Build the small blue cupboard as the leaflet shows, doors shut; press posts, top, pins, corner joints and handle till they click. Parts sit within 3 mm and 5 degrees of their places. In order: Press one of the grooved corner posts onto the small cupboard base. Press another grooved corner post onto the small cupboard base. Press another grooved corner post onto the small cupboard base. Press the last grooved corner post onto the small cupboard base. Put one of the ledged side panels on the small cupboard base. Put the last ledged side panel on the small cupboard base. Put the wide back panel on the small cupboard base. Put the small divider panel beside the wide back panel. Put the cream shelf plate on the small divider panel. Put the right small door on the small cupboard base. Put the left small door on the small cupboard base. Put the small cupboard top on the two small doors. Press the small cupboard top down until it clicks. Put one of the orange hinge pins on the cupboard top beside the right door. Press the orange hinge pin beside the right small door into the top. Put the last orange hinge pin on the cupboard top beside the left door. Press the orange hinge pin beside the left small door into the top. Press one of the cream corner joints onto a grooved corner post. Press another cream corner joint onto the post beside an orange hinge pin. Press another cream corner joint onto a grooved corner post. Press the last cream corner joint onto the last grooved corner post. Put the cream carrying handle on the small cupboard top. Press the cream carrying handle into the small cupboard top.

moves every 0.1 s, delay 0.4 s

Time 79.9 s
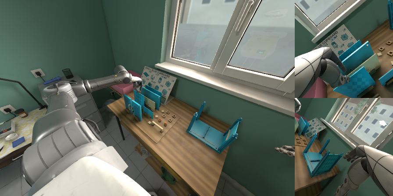C539 R634608280504591542510458590104t509490633i525612635m506613635r489613631e625594150 L480620424507600506426509433005t516465635i517434635m507453580r489457571e396571342 E542539

hold
L500499499
hold
L500502499
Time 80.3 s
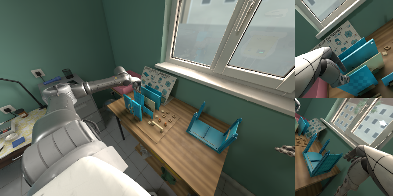C539 R634608280504591542510458590104t509490633i525612635m506613635r489613631e625594150 L479620425507600507431510428005t516465635i517434635m507453580r489457571e395572341 E542539

L500510498
L500516498
L500518499
L500514499t501496500i500502501
L500507499t501494500i500504501
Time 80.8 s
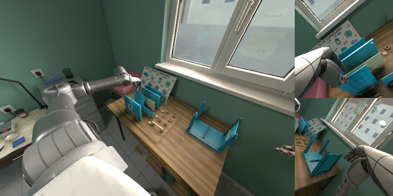C539 R634608280504591542510458590104t509490633i525612635m506613635r489613631e625594150 L479621425507600506431509428005t516465635i517434635m507453580r489457571e396573341 E542539

Lt501494500i501505500
Lt501495500i501507500
Lt501495500i501507500
Lt500498499i500504499
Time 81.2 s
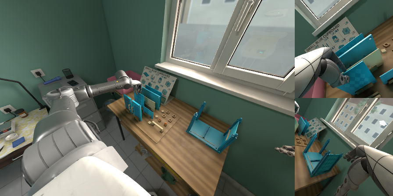C539 R634608280504591542510458590104t509490633i525612635m506613635r489613631e625594150 L479628425507600506431509428004t516464635i517434636m507453580r489457571e397577340 E542539

Lt501492497i502509496m500500499r500500499
Lt502482493i503515493m500500497r500500497
Lt503474489i504519490m500500496r500500497
Lt503475489r500500497
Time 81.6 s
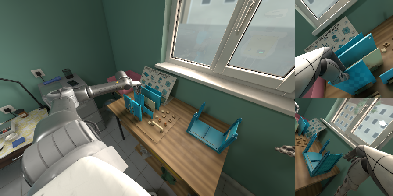C539 R634608280504591542510458590104t509490633i525612635m506613635r489613631e625594150 L479628425507600506431509428000t517458635i518441637m506453580r489457571e397577340 E542539

Lt503477490i504522490m500500497r500500497
L501498497t502478491m500500497r500500497
Lt502478491m500500497r500500497
Lt502478491m500500497r500499497
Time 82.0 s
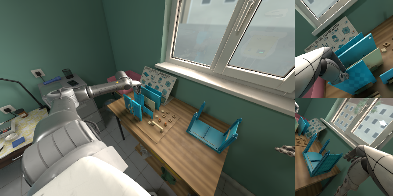C539 R634608280504591542510458590104t509490633i525612635m506613635r489613631e625594150 L479629425507600506431509428000t517457634i518443636m507453577r489457569e397577340 E542539

Lt502478491m500500497r500499497
Lt502478491m500500497
L500498499t502478491m500499497r500499498
L500492499t502478491
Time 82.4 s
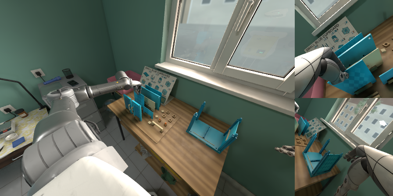C539 R634608280504591542510458590104t509490633i525612635m506613635r489613631e625594150 L480628424507600506431509428000t518456634i518443636m507453573r489457565e397577340 E542539

L500484499t502478491m500499498r500498499
L500476499t502478491
L500471498t502478491
L500466498500502501500t502478491
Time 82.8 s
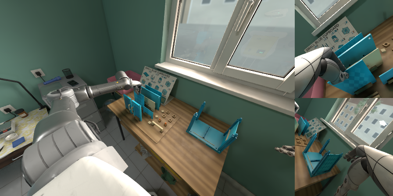C539 R634608280504591542510458590104t509490633i525612635m506613635r489613631e625594150 L480628424507600506431509428000t518456634i518443636m507453569r489456562e397577340 E542539

L501461498500504500500t502478491
L506454496500509500500t502478491
L511448493500514500500t502478491
L520447489500517500500t502478491
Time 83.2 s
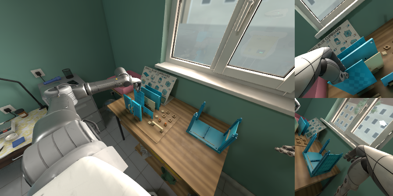C539 R634608280504591542510458590104t509490633i525612635m506613635r489613631e625594150 L480621424507600507431509428000t518456634i518443636m507452568r489454561e396572341 E542539

L528451485499518500500t502478491
L535458482499518500500t502478491
L541463480499518499500t502478491
L545471477499517499500t502478491
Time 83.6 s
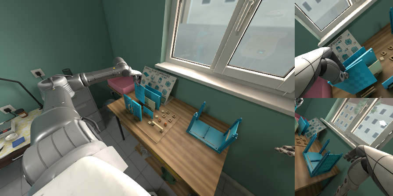C539 R634608280504591542510458590104t509490633i525612635m506613635r489613631e625594150 L482603423507600506423509436000t518456634i518443636m507452567r489454561e396561343 E542539

L548476475500516499500t502478491
L550480474500516499500t502478491
L550483474500515499500t502478491
L550487474500515500500t502478491
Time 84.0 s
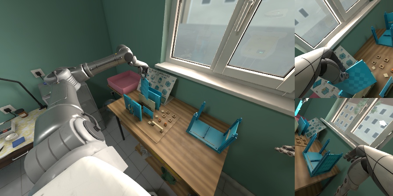C539 R634608280505591542510458590104t509490633i525612635m506613635r489613631e625594150 L496586417508600504410509458000t518456634i518443636m507452567r489454561e403557350 E542539

L551490474500514500500t502478491
L551491474500514499500t502478491
L551492474500514499500t502478491
L551493474500514499500t502478491
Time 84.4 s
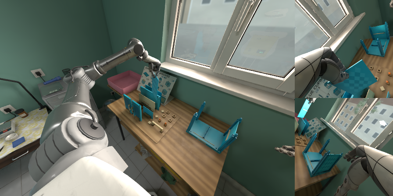C539 R634608280505591542510458590104t509490633i525612635m506613635r489613631e625594150 L516578407509600502403509478000t518456634i518443636m507452567r489454561e417560358 E542539

L551494474500514499500t502478491
L551495474500514499500t502478491
L551496473500515499500t502478491
L550496474500515499500t502478491
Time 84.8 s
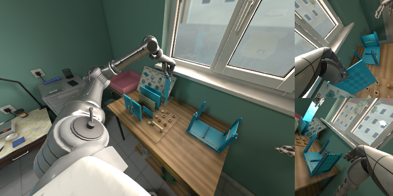C539 R634608280505591542510458590104t509490633i525612635m506613635r489613631e624594150 L537575397509600500400509499000t518456634i518443636m507452567r489454561e435563365 E542539

L550496474500516499500t502478491
L550496474500517499500t502478491
L549496475500518499500t502478491
L543497478500519499500t502478491
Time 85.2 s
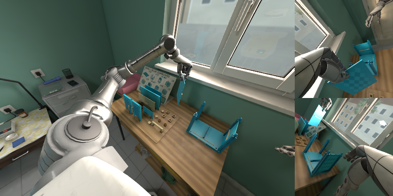C539 R634608280505591542510458590104t509490633i525612635m506613635r489613631e624594150 L558573387509600498402509519000t518456634i518443636m507452567r489454561e456564369 E542539

L535497481500519499500t502478491
L524498487501517499500t502478491
L514499492501514499500t502478491
L506500496500510500500t502478491
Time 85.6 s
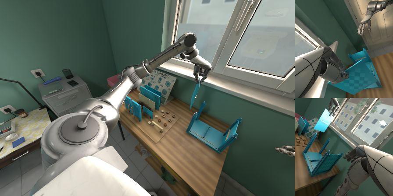C539 R634608279504591542510458590104t509490633i525612635m506613635r489613631e624594150 L579572376509599495410510542000t518456634i518443636m507452567r489454561e478562368 E542539

L501500498500506500500t502478491
L500500499500504500500t502478491
Lt502478491
L499499500500501500500t503478491
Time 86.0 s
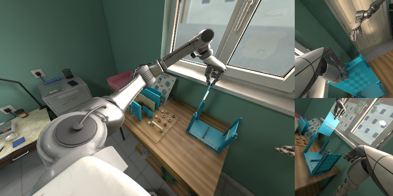C539 R633608279504591542510458590104t509490633i525612635m506613635r489613631e624594150 L590572371508599493423510563000t518456634i518443636m507452567r489454561e494558364 E542539

Lt503478491
Lt503478491
Lt503478491
Lt503478491
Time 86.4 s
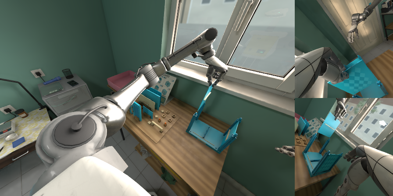C539 R633608279504591542510458590104t509490633i525612635m506613635r489613631e624594150 L592572370507599493427510568000t518456634i518443636m507452567r489454561e498557363 E542539

Lt503478491
Lt503478491
Lt503478491
L497499500t503478491
Lt503478491
L497499500t503478491
Lt503478491
L498499500t503478491
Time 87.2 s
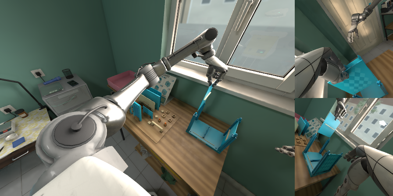C539 R633608279504591542510458590104t509490633i525612635m506613635r489613631e624594150 L592572370507599493428510568000t518455634i518442636m507452567r489454561e498557363 E542539

Lt503478491
L499500500t503478491
L499501500t503478491
L499502500t503478491
L500502500t503478491
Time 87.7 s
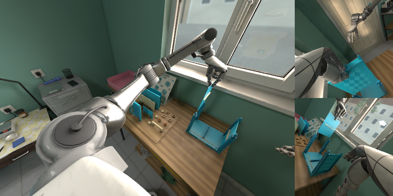C539 R633608279504591542510458590104t509490633i525612635m506613635r489613631e624594150 L591572371507599493428510568000t518455634i518442636m507452567r489454561e497557363 E542539

L500503501500499500500t503478491
L499505500t503478491
L497508500t503478491
L497511500500500499500t503478491
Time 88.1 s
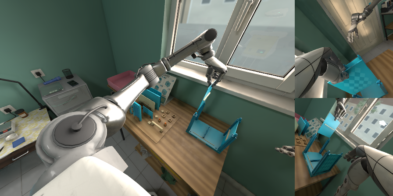C539 R633608279504591542510458590104t509490633i525612635m506613635r489613631e624594150 L592573371507599493428510568000t518455634i518442636m507452567r489454561e497558363 E542539

L497513500t503478491
L497513500t503478491
L498511500t503478491
L498511500t503478491
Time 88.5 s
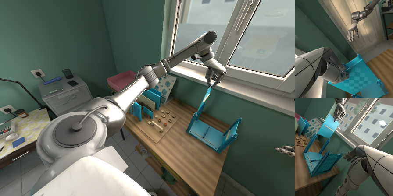C539 R633608279504591542510458590104t509490633i525612635m506613635r489613631e624594150 L592576371507599493427510567000t518455634i518442636m507452567r489454561e497559363 E542539

L498508500499500499500t503478491
Lt503478491
L498500499t503478491
L498499499t503478491
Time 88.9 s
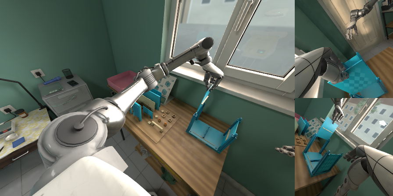C539 R633608279504591542510458590104t509490633i525612635m506613635r489613631e624594150 L591581371508599493427511568000t518455634i518442636m507452567r489454561e496563363 E542539

Lt503478491
L498502500t503478491
L498508500t503478491
L498520499t503478491
L499533499t503478491e498515498
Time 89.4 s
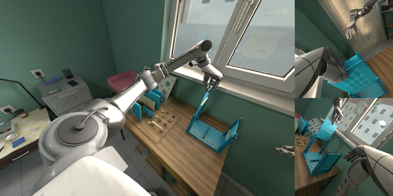C539 R633608279504591542510458590104t509490633i525612635m506613635r489613631e624594150 L591583371509599492427512567000t518455634i518442636m507452567r489454561e495565363 E542539

L499544499t503478491
L498549500t503478491
L498551499t503478491
L498550499t503478490
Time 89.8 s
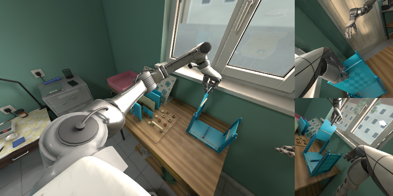C539 R633608279504591542510458590104t509490633i525612635m506613635r489613631e624594150 L591587371509599492427512567000t518455634i518442636m507452567r489454561e495567362 E542539

L498545499t503478490
L498535499t503478491
L498524500501500500500t503478491
L498516500t503478491
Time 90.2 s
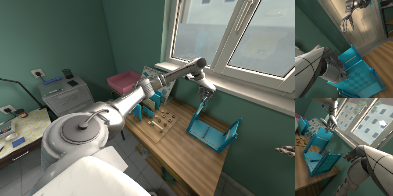C539 R633608279504591542510458590104t509490633i525612635m506613635r489613631e624594150 L591607371508599491427512567000t518455634i518442636m507452567r489454561e493577361 E542539

L498511499t503478491
L499505499t503478491
Lt503478491
Lt503478491
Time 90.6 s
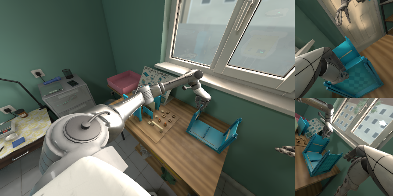C539 R633608279504591542510458590104t509490633i525612635m506613635r489613631e624594150 L591622371508599492427512567000t518455634i518442636m507452567r489454561e492584358 E542539

Lt503478491
Lt501487495i502513495
L498499500t500499500i500501500
L498498500t500501500i500499500
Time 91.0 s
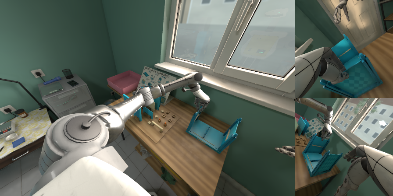C539 R634608279504591542510458590104t509490633i525612635m506613635r489613631e624594150 L591625371508599492427511568000t518456634i518442636m507452567r489454561e493586358 E542539

hold
L499499499t500500499i500500499
Lt500501500i500499500
Lt499504500i499496500
Lt499508500i499492499m500501505r500502505
Lt499506500i499494500r500503507
Li499497500m500501508r500502507
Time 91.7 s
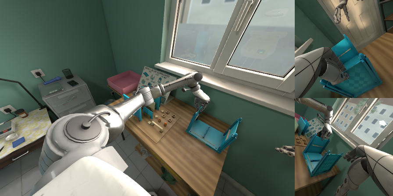C539 R633608279504591542510458590104t509490633i525612635m506613635r489613631e624594150 L591625371508599492427511568000t517458634i518440636m507452567r489454561e493586358 E542539

L499493500m500500505r500501505
L498485500m500499504r500500503
L496480501499496500500i500501500m500500502r500500502
L493480503499490500500m500500502
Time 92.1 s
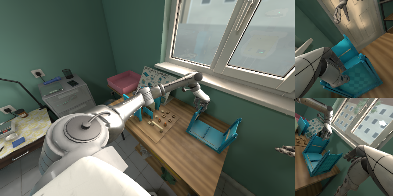C539 R633608279504591542510458590104t509490633i525612635m506613635r489613631e624594150 L591625371508599492427511568005t516464634i517434635m507453572r489456565e493586358 E542539

L488485509498484500500m500500502r500500501e477499508
L481491516498481500500m500500502
L473496523498480500500m500500502
L467498528498480499500
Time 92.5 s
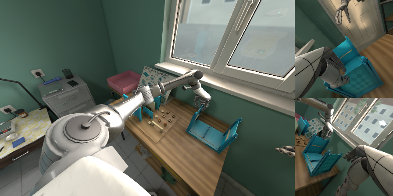C539 R633608279504591542510458590104t509490633i525612635m506613635r489613631e624594150 L591621371508599492426512566006t516465634i517434636m507453577r489457570e492584359 E542539

L461498533498480499500
L457498536498480500500
L455498538498481500500
L454498539498482500500
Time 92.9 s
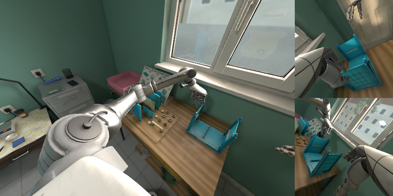C539 R633608279504591542510458590104t509490633i525612635m506613635r489613631e624594150 L585616377510599492412512546005t516465634i517434636m507453580r489457571e480584362 E542539

L455498539498483500500
L455499539499483500500
L455500539499483500500
L455500538499483500500
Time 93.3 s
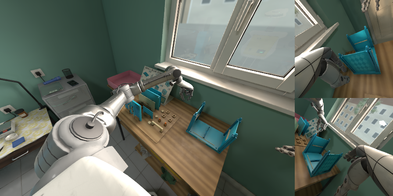C539 R634608279504591542510458590104t509490633i525612635m506613635r489613631e624594150 L568615392512599492403514519005t516465634i517434636m507453580r489457571e462586363 E542539

L455500538498483500500
L455501538498483501500
L455501539499482501500
L456502538499481501500
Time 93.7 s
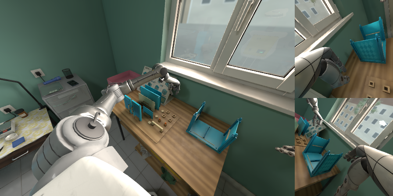C539 R634608279504591542510458590104t509490633i525612635m506613635r489613631e624594150 L550615408515599493401514494005t516465634i517434636m507453580r489457571e447585362 E542539

L459503535499480500500e483494497
L463505531498480500500
L469505526499480500500
L476506520499480501500
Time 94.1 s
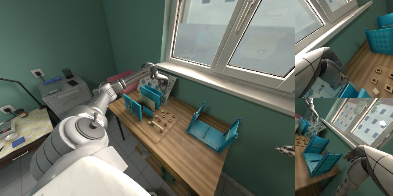C539 R634608280504591542510458590104t509490633i525612635m506613635r489613631e625594150 L532616424516599494406513470005t516465634i517434636m507453580r489457571e437583361 E542539

L484506513499483501500
L491504506499487500500
L496503502500491500500
L499501500500494500500
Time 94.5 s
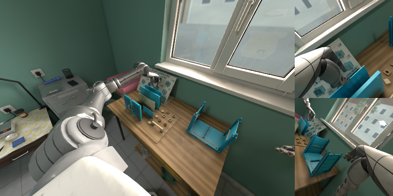C539 R634608280504591542510458590104t509490633i525612635m506613635r489613631e625594150 L517618438517598496418512444005t516465634i517434636m507453580r489457571e431581359 E542539

hold
hold
hold
hold
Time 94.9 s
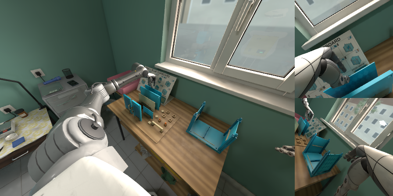C539 R634608280504591542510458590104t509490633i525612635m506613635r489613631e625594150 L512620442518598497431511429005t516465634i517434636m507453580r489457571e429583358 E542539

hold
L500499498
hold
L500499498
L500498498
hold
L500500499
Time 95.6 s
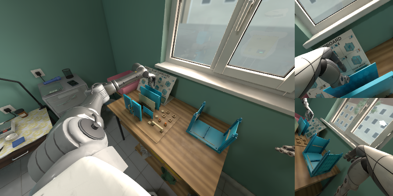C539 R634608280504591542510458590104t509490633i525612635m506613635r489613631e625594150 L512620442518598498432510427005t516465634i517434636m507453580r489457571e429583358 E542539

L500507499
L500514499
L499518499
L500516499t500498500i500503500
L500510498t501495500i501506500
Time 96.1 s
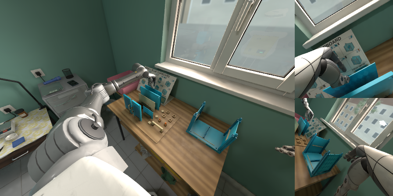C539 R634608280504591542510458590104t509490633i525612635m506613635r489613631e625594150 L512621442518598498432510427005t516465634i517434636m507453580r489457571e429583358 E542539

L500503498i501506500
Lt501495500i501506500
Lt501496500i501506500
Lt501496500
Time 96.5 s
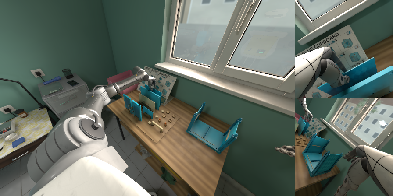C539 R634608280504591542510458590104t509490633i525612635m506613635r489613631e625594150 L512628442518598497432510427004t516464634i517436636m507453580r489457571e429586357 E542539

Lt500499499
Lt501490496i502511495m500500498r500500498
Lt502482493i503519492m500500496r500500497
L500497499t503477491i504522490r500500497
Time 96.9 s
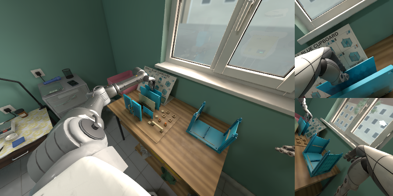C539 R634608280504591542510458590104t509490633i525612635m506613635r489613631e625594150 L512628441518598498432510427000t517459635i518442636m507453580r489457571e429587357 E542539

L500490499t502478491m500500497r500500497
L500482499t502478491m500500497r500500497
L499475499t502478491m500500497r500500497
L500470498500500501500t502478491m500500497r500500497
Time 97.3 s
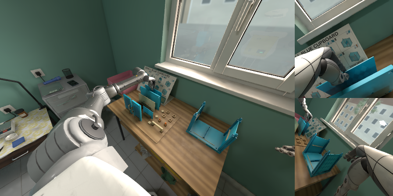C539 R634608280504591542510458590104t509490633i525612635m506613635r489613631e625594150 L512628441518598498432510427000t517458634i519444635m507453577r489457569e429587357 E542539

L504466496t502478491m500500497r500499497
L510465492t502478491m500500497r500499497
L520463484t502478491m500500497
L531463477t502478491m500499497r500499498
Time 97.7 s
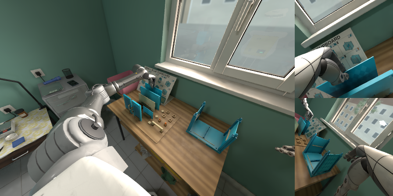C539 R634608280504591542510458590104t509490633i525612635m506613635r489613631e625594150 L512621442518598498432511427000t517458634i518444635m507453573r489456565e429584358 E542539

L537463473t502478491
L539465472t502478491r499498499
L540467471t502478491
L540469471t502478491
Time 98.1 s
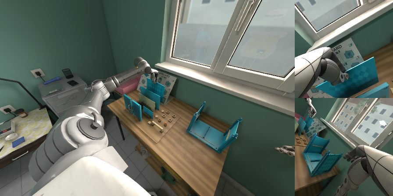C539 R634608279504591542510458590104t509490633i525612635m506613635r489613631e625594150 L518607437517599498432510427000t517457634i518444635m507452569r489455562e430579360 E542539

L541470470t502478491
L541471470t502478491
L541473469t502478491
L542474469t502478491
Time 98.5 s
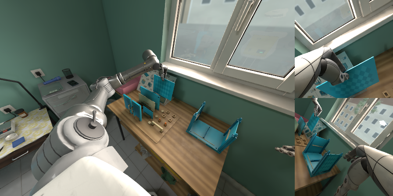C539 R634608280504591542510458590104t509490633i525612635m506613635r489613631e624594150 L534594426517599498432510427000t517457634i518444635m507452568r489453560e437576363 E542539

L543475469t502478491e538490505
L543477469t502478491e540489504
L543479468t502478491e542490502
L544481467t502478491
